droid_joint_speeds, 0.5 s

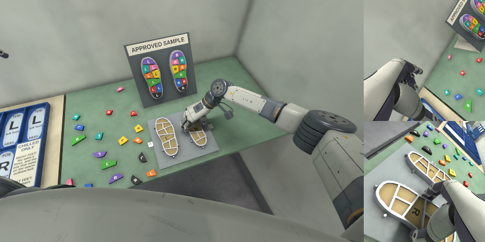R joints 62 16 -87 66 -74 64 99, 500 21 29, -1 1 -100, -48 88 2, 65, tips 16 6 124, 23 85 126, 6 87 125, -10 42 56, -22 42 51. L joints -18 67 66 113 81 -103 1, 353 542 405, 0 0 -100, -100 0 0, 71, tips 15 12 123, 16 -104 124, 6 -44 79, -10 -40 76, -21 -38 75. Torso joints 768. Base. Head 10 57. Camera 118 12 666, 53 9 -84, 17 -99 0

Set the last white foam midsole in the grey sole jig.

[0.00, 0.00, 0.00, 0.00, 0.00, 0.00, 0.00, 0.26, -0.001, -0.038, 0.001, 0.002, 0.022, 0.000, 0.000, 0.026, 0.004, 0.000, 0.000, 0.000, 0.000, 0.000, 0.000, 0.00, 0.00, 0.00, 0.00, 0.00, 0.00, 0.00, 0.26, 0.000, 0.000, 0.000, 0.000, 0.000, 0.000, 0.000, 0.000, 0.000, 0.003, 0.001, -0.006, 0.003, -0.002, -0.006, 0.000, 0.000, 0.000, 0.000, 0.00, 0.00]
